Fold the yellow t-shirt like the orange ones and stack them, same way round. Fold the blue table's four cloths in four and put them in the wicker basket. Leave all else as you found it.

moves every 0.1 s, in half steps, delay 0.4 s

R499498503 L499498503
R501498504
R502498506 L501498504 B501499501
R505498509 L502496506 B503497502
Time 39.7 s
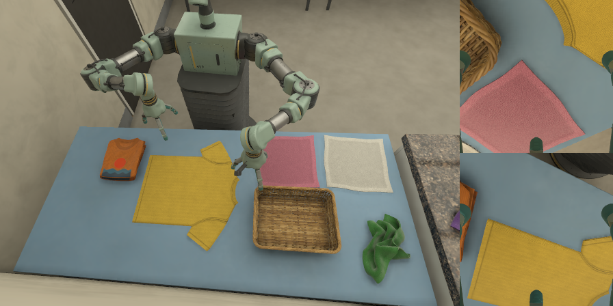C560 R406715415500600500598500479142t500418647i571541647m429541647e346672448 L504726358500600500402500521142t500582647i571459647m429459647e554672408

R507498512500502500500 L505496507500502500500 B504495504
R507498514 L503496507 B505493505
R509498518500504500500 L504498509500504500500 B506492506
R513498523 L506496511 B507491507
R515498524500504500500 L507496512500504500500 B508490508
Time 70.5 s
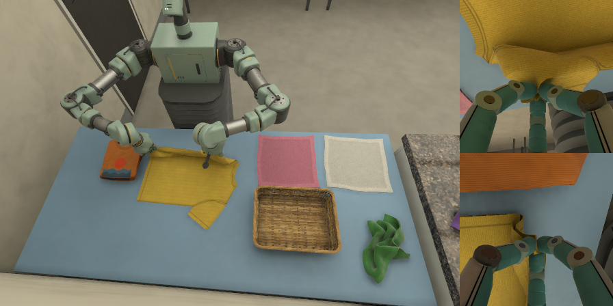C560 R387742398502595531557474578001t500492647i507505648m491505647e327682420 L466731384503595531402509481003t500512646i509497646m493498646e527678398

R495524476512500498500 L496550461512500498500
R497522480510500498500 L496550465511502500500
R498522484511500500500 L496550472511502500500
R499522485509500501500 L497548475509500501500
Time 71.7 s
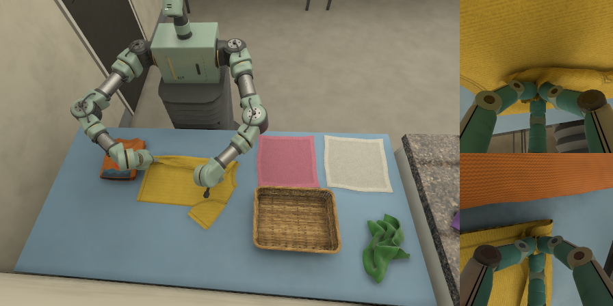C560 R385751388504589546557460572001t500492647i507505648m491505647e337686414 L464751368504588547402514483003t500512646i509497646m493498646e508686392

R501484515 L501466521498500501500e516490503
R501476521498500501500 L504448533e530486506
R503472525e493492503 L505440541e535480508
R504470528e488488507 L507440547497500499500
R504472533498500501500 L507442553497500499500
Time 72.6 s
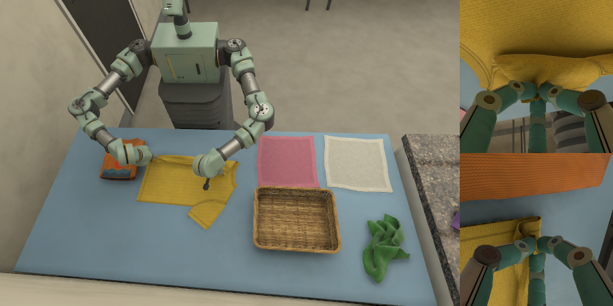C560 R386747392504589546557461572001t500492647i507505648m492505647e335684415 L464741374504589546402513483003t500512646i509497646m493498646e514683394

R506492549498500501500 L509482580
R505502547498500501500 L508498572498500501500
R505510543496500501500 L505510560497500499500
R503512535498500501500 L504516544
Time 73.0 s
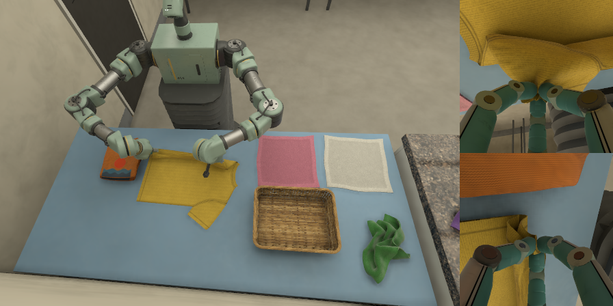C560 R386743398504590544557461573001t500492647i507505648m492505647e331683417 L465734385504590544402513483003t500512646i509497646m493498646e522681396

R500510517504500500500 L501512515504500499500
R499504496515500499500 L499506485511500500500
R497500475520500497500 L496498456517500500500
R496498465523500498500 L496496439519500499500
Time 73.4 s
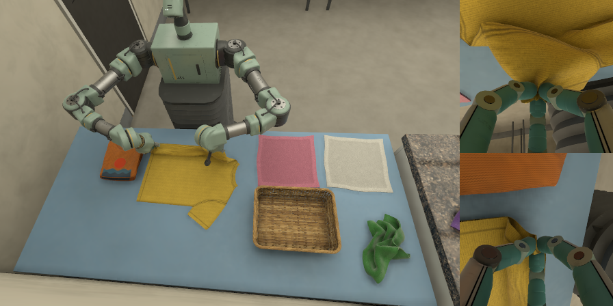C560 R387744405504590543557463573001t500492647i507505648m492505647e328684420 L467734395504591542402512483003t500512646i509497646m493498646e528683399

R494500462523500498500 L495502436519500499500
R496504465521500499500 L494512438518500497500
R496508467521500499500 L494522445516500498500
R496510472519500499500 L494530451516500498500
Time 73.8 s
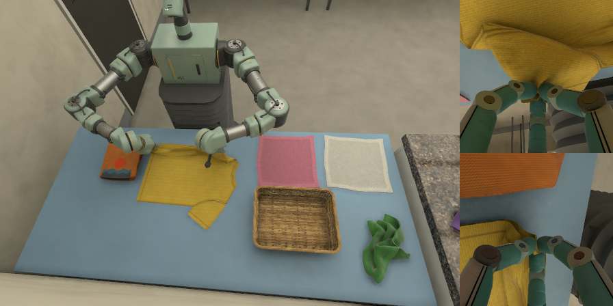C560 R387745405504587549557457571001t500492647i507505648m492505647e329686419 L467735393504588547402514483003t500512646i509497646m493498646e527684398

R497512475516500498500 L495534459515500499500
R499512479515500499500 L496536467515500499500
R498514484515500499500 L499536475513500500500
R500514487515500499500 L499534479510500498500
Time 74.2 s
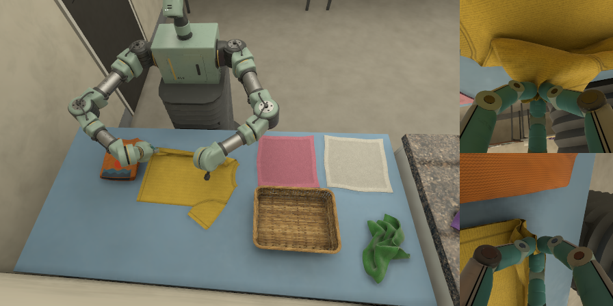C560 R386746399505580559556448565001t500492647i507505648m492505647e335685415 L465737383505582556403517485003t500512646i509497646m493498646e518682395

R499512492513500500500 L499530485508500499500
R500510494510500498500 L498526490506500500500
L499516496
L500508500502500499500
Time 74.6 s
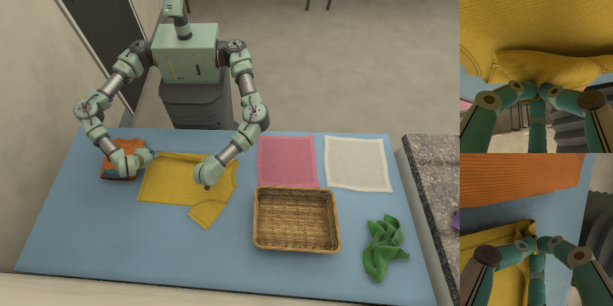C560 R386748395506575566556442560001t500492647i507505648m492505647e341685412 L465743378506577563403518486003t500512646i509497646m493498646e509683393

R501500502
hold
hold
hold
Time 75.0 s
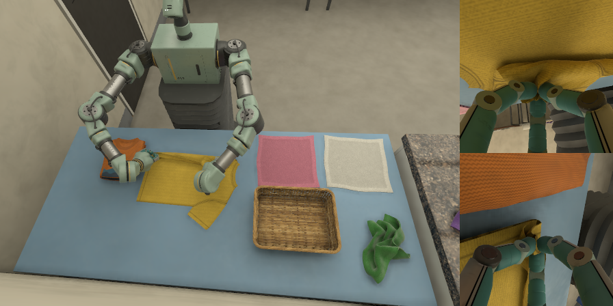C560 R386750394507571570555439556001t500492647i507505648m492505647e345687409 L464747376506575566403519487003t500512646i509497646m493498646e503686392

hold
hold
R500498504 L500498506
hold
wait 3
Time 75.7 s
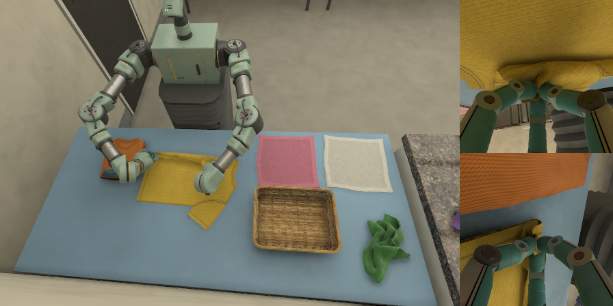C560 R386750394507571570555439556001t500492647i507505648m492505647e345687409 L464748376506575566403519487003t500512646i509497646m493498646e503686392

L501498502
R501498502t500527481i466480467m533480470 Lt500475483i468516472m532517470
Rt500510492i484490485m516490487 L500498500t500490493i485506489m514506488
R500498500t500493499i504502497m497501498 Lt500505500i504495499m494494499
R500498500t500489501i510505499m492504500 L502498499t500509501i509492501m489491501
R499496498t500488502i511506500m491505501 Lt500511501i511492501m487490501
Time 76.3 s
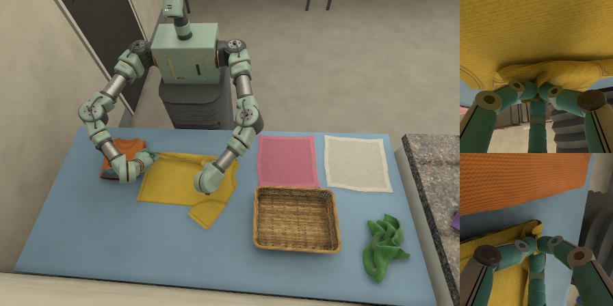C560 R386750394507571570555439557001t500492647i507505648m492505647e345687409 L464748376506575566403519487003t500512646i509497646m493498646e503686392

Rt500492501m492505501 L500496500t500508501
R502496499t500498500i503502500m497502500 L500496500t500502500i503498500m496498500
R502498499 L500496500
L500498500m501501500
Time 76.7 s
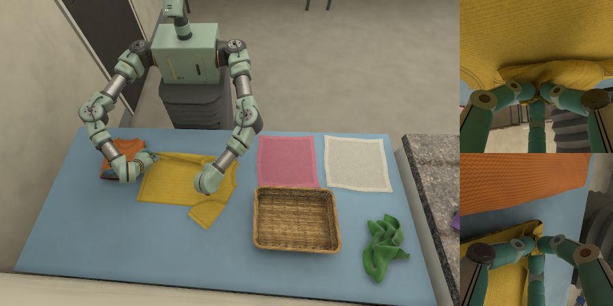C560 R386750393507571570555439556008t500487646i510506646m489506645e345687409 L464748375506575566403519487011t500515646i511494645m490494645e502686392

Rt500505498i494496498m506496498
Rt500509496i489493495m511494495
Rt500509496i488493494m512493494
Rt500505498i494497497m506497497
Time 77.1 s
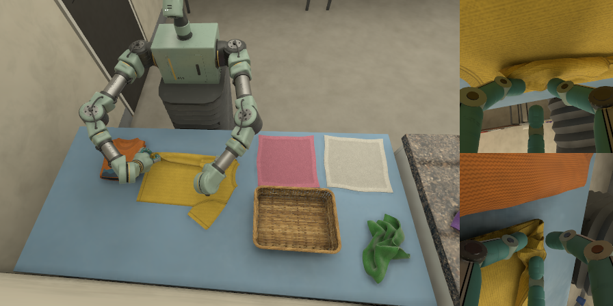C560 R386750393507571570555439557024t500480647i518510646m483510646e346687409 L464748375506575566403520487028t500522646i519489646m481489646e501686391

Rt500500501i500500501m500500501
Rt500498502i503502502m497502502
Rt500497502i504502503m497502503
Ri503502502
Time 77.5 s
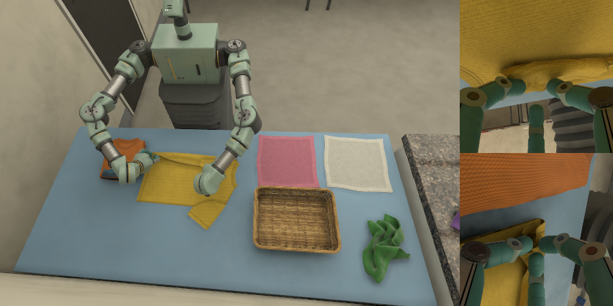C560 R386750392507571570555439556005t500488643i509505643m491505643e346687409 L464748374506575566403519487027t500522646i519489646m481489646e501686391

Rt500494502i507504503m494504503
hold
hold
Rt500498500
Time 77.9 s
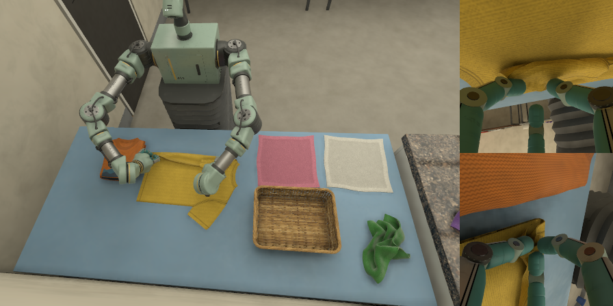C560 R386750392507571570555439557009t500487645i510506644m489506644e346687409 L464748374506575566403520487027t500522646i519489646m481489646e501686391

hold
Rm499500500
Rt500494500i505503500m494503500 L501496504t500504500i503498500m497498500
R500496506494500502500t500493500i506504500 L501494504
R502496510488500502500i505503500 L501492504496498500500
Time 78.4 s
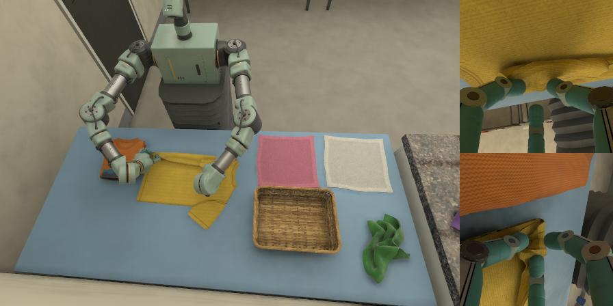C560 R386750392507571570555439557021t500481646i516509647m484509647e346687409 L464748374506575566403520487027t500522646i519489646m481489646e501686391

R500494513480500503500 L501492504
R501494515475500503500 L501490504492498501500
R501494515473500502500 L499490503491498499500
R503494514471500502500 L500490500491498499500
R503494514468500501500 L500490500491498499500
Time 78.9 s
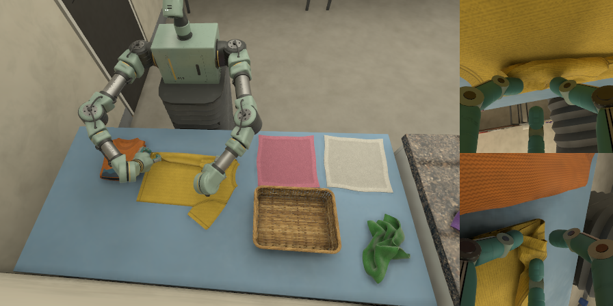C560 R386750393506573568556441559033t500475646i522512647m479512647e345687409 L464747374506575566403520486034t500525646i521487646m479487646e501686391

R503496514467500502500 L501488497489498500500
R501496515465500503500 L501488497489498500500
R500496513463500503500 L500486496489496498500
R502500510463500503500 L500486496489496498500
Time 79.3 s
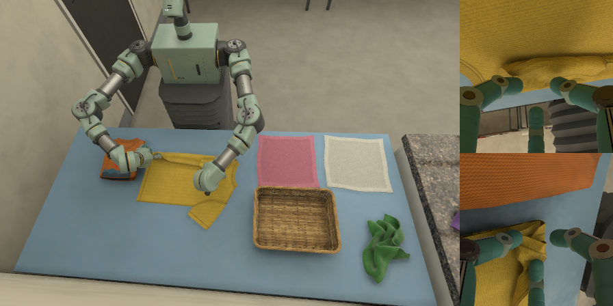C560 R386750395505582556556451567034t500474646i522513647m479512647e338686413 L464746374505578562403519484034t500525646i521487646m478487646e504685392

R501504508463500503500 L500486494487494499500
R501506508463500503500 L499486492484490497500
R502506506465498503500 L500486489483486494500
R502504499473496502500 L500486487480480493500
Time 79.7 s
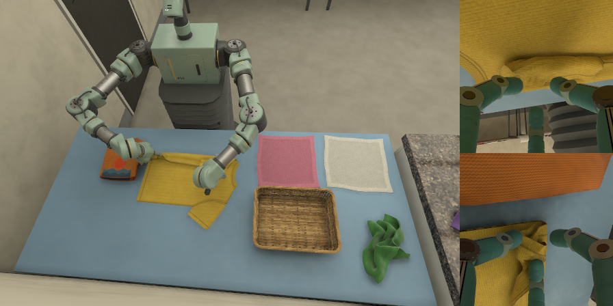C560 R386750396503592539557466575034t500474646i522513647m479512647e331686417 L464745373505582558403519482034t500525646i521487646m478487646e506684392

R501502491481494501500 L500484483479476491500
R497500480487494500500 L499484479479474491500
R495500470489494500500 L497484475479472489500
R494498462491494499500 L498486471479472489500e502502499
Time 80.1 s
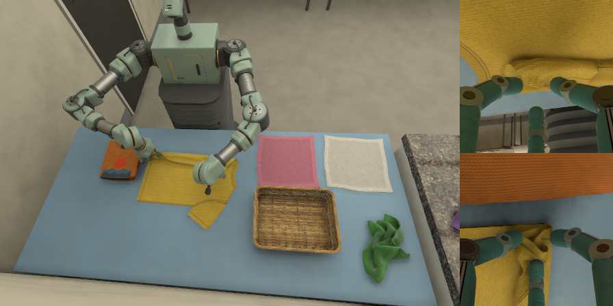C560 R386751396501598520557483580034t500474646i522513647m479512647e326686421 L464743371504586551405519475034t500525646i521487646m478487646e509682393

R495498457491492499500 L496488467477470489500
R493498453489492500500 L497490465476468492500
R494498449489492500500 L495494459474466495500
R495496446489490500500 L494496451474462499500
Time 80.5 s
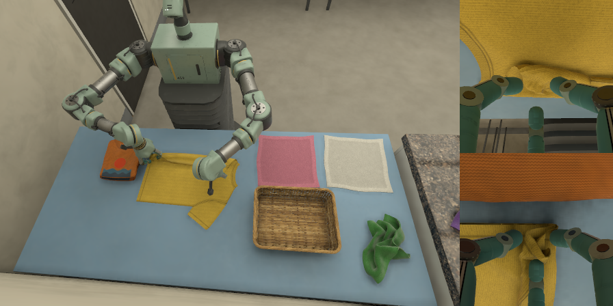C560 R385752392501599512555489583034t500474646i522513647m479512647e325686422 L464741367502591541411520460034t500525646i521487646m478487646e511681393

R495490442492486501500 L491498441473460502500
R496482438492482501500 L490498433471458502500
R494476434494480500500 L490496427471458502500
R496474431494480500500 L489496425472458504500
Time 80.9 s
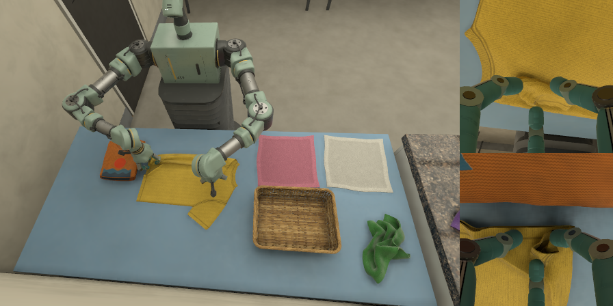C560 R384752384500600507551494586034t500474646i522513647m479512647e326685421 L463740360500596529420518442034t500525646i521487646m478487646e513682393

R495476429494480500500 L489496425472458504500
R496482431494480502500 L488498428472460504500
R497488435494480502500 L489498431474460504500
R496492438494480502500 L489500436474462504500
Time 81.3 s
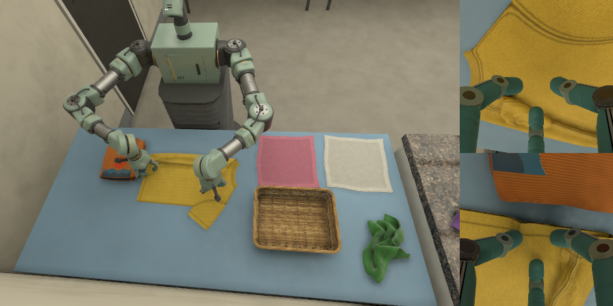C560 R383750374500600503543497590034t500474646i522513647m479512647e330683418 L461740349494599513436506424034t500525646i521487646m478487646e512683393

R496494439494482500500 L488504440475462503500
R495494442494482500500 L489506442475464503500
R497494446494484500500 L490510444475466503500
R498494449494484500500 L489510449478468504500
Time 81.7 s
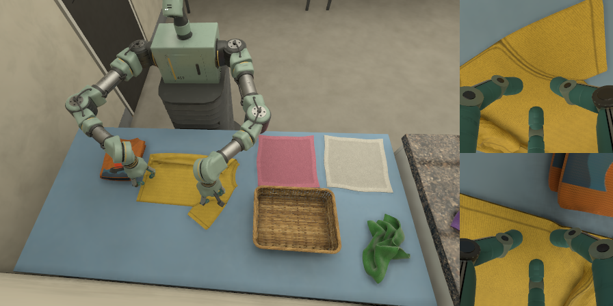C560 R382747363499600501532500595034t500474646i522513647m479512647e335680415 L459740336491600497454493411034t500525646i521487646m478487646e510685393

R497496452494484500500 L491512452480470503500
R498496454494486500500 L492512456480470503500
R497496458496486501500 L493512458482472503500
R499496462496488501500 L492512462482476503500
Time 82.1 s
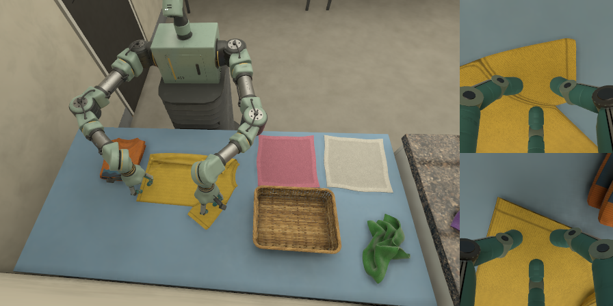C560 R381747353499600498523502597034t500474646i522513647m479512647e340680412 L457742326491598482473480406034t500525646i521487646m478487646e506688392

R498496467496488501500 L494512466484478502500
R500496470496490500500 L493510471485480501500
R500498477 L495508476490484502500
R500498487498496501500 L497502486492490501500
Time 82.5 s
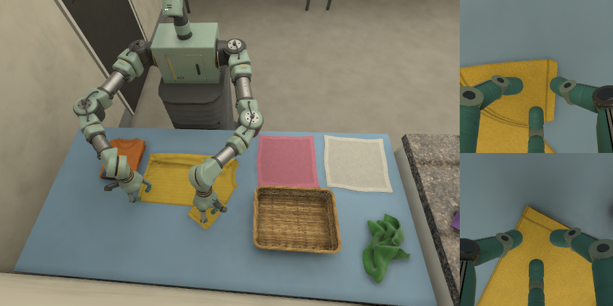C560 R381747345499600495515505599034t500474646i522513647m479512647e345680409 L455744318493595471489470405034t500525646i521487646m478487646e503691392

hold
hold
L501498504500500500500
hold
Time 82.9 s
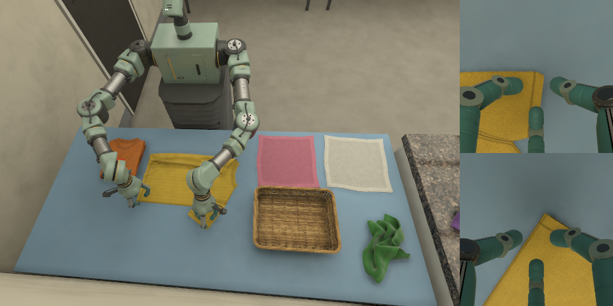C560 R381747340499600494510506599034t500474646i522513647m479512647e349680408 L454746313496593464499464407034t500525646i521487646m478487646e499693392

hold
hold
R500502500 L501500502
R500508500 L498506501
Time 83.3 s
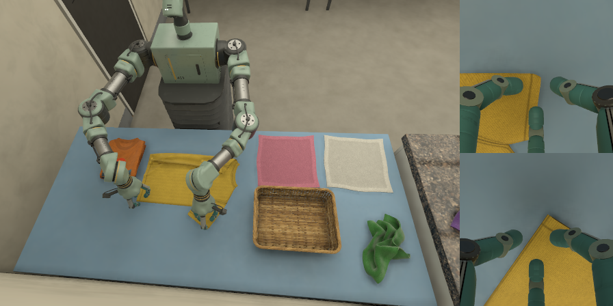C560 R381747340499600493509507599034t500474646i522513647m479512647e350680407 L454746312496593462500462407034t500525646i521487646m478487646e498693392

R497514499 L497512499
R497518497 L495518498
R495520498 L495520498
R497522497 L493520498
R497520499 L495516498
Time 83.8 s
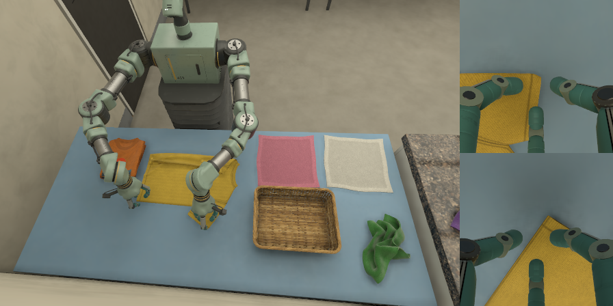C560 R380747339499600493509507599034t500474646i522513647m479512647e350680407 L454746312496593463500463407034t500525646i521487646m478487646e498693392

R497516499 L496514500
R498510501
hold
hold
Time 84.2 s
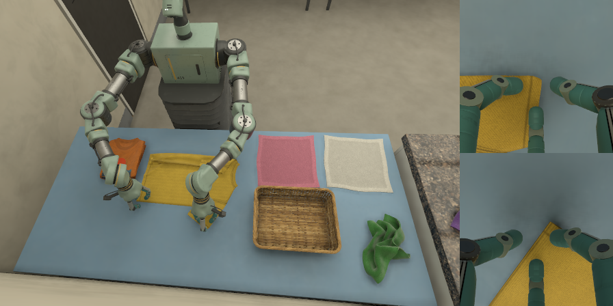C560 R380751339499600493509507599034t500474646i522513647m479512647e351683407 L453750311496593463500463407034t500525646i521487646m478487646e495695392

hold
hold
R501498502 L501500504
R501500502 L501502504
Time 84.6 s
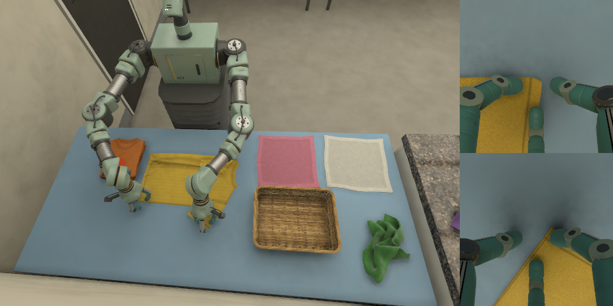C560 R379753338499600493509507599034t500474646i522513647m479512647e352684406 L452752310496593463500463407034t500525646i521487646m478487646e494696392

R501504504 L501504504
R501504504 L501506504
R501504504 L501506504
Rm499501500 L501508504i501500501
Ri500501500
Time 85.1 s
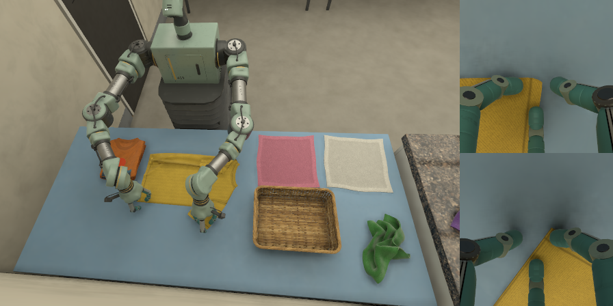C560 R379754338499600493509507599034t500474646i522512647m479512647e352684406 L453753310496593463500463407034t500525646i521487646m478487646e494696392

Lm499500501
Rm498501501 Li502497502m499499501
Li503497502
Li503496502
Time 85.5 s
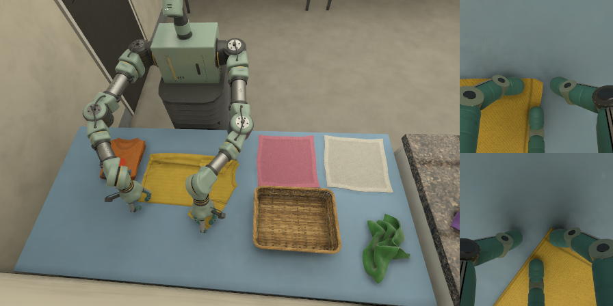C560 R379754338499600493509507599034t500474646i522512646m479512646e352685406 L453753310496593463500463407033t500525646i521489646m478488646e493697392

Li504496502
Ri500502501 Li504495502m499498501
Rm498502501
Rt500504500i497499501m503499501 Lt500495500i498500501m503501500
Ri496498500 Li497500501m504502500
Rt500504500m504498500 Li497501501
Rt500504500i496497500m504497500 L501504502t500495500i497500501m503501500
R499504503t500504500i496498500m504498500 Li497500501m503501501
Rt500504500m503498500 Lt500495500i497500501m503501501
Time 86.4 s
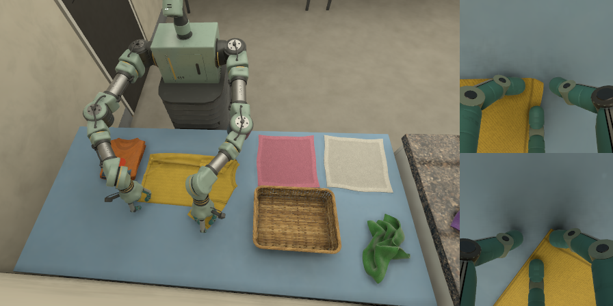C560 R379754338499600493509507599031t500476646i520512647m480512646e352685406 L452753310496593463500463407030t500523646i520490646m480489646e493697392

Rt500504500i496498500m503498500 Lt500495500i497500501m503501501
Rt500504500m503498500 Lt500495500i497501501m504501500
Rt500504501i497498501m503498501 Lt500495500i497501501m504501500
Rt500504500i497498501m503499501 Lt500495500i497501501m504501500
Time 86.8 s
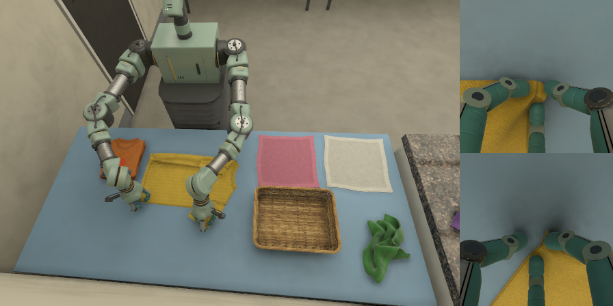C560 R380754338499600493509507599020t500481646i516509646m484509646e352685406 L453754310496593463500463407019t500518646i515493646m484491646e493697392

Rt500505500i497498501m503499501 Lt500495500i497501501m504501501
Rt500506499i496498500m504498500 L501502504t500495500i496501501m504501501
Rt500505500i496498500m504498500 Lt500495500i496501500m504502500
Rt500505500i496498500m504498500 L501504504t500495500i495502500m505502500
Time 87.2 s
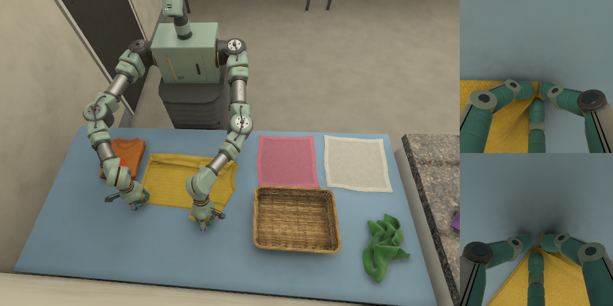C560 R380754338499600493509507599011t500486647i512507646m488507646e352685406 L452754310496593463500463407009t500512647i511495646m488494646e493697392

Rt500504500i496498500m504498500 Lt500493499i495502499m505503499
Rt500505500i495498500m505498500 Lt500498498i494503499m501501499
Rt500506499i494497499m506498499 Lt500498498i493503499
Rt500507499i498499499m502500499 Lt500490495i491504495m510505495
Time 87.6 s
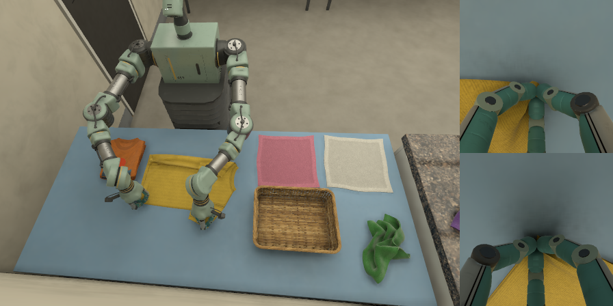C560 R380754338499600493509507599002t500492647i508504647m491504647e352685406 L452754310496593463500463407002t500508648i508496647m491495647e493697392

Rt500510494i487493492m513493492 Lt500478488i478512482m525513483
R499506503t500521486i473485480m527486480 Lt500468478i467518466m537519468
R500504504t500530477i463479465m538479466 Lt500465474i463521460m540522461
Rt500532475i460478460m540478461 Lt500466474
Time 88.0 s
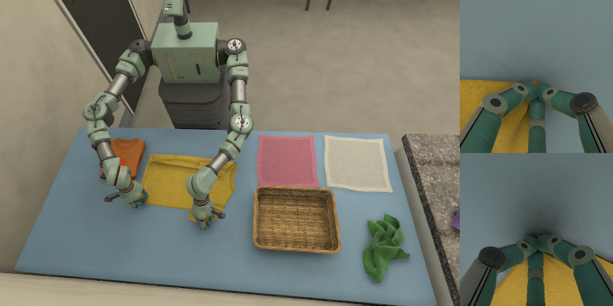C560 R380753338499600493509507599000t500494648i508504648m491504648e352685406 L452754311496593462500462407001t500508648i505498648m489496647e493697392

L503504503m539522462
Rm539479461
L503506503
R499504503
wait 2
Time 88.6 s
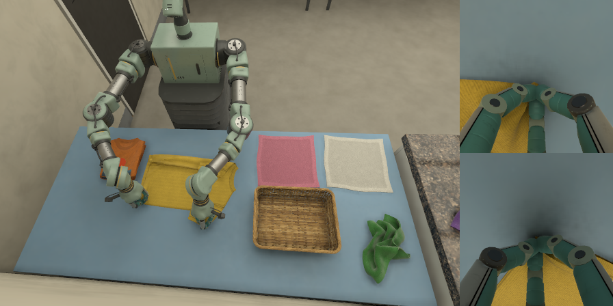C560 R380754338499600493509507599000t500496647i507503647m492503647e352685406 L452754310496593462500462407000t500506647i505497647m491495647e493697392

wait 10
R500500504 L503500503
R498496505 L504494505
R498490505 L504486505
R496482508 L503478507
R497476510 L503470507
R499474509 L502468510
R499476509 L503470507
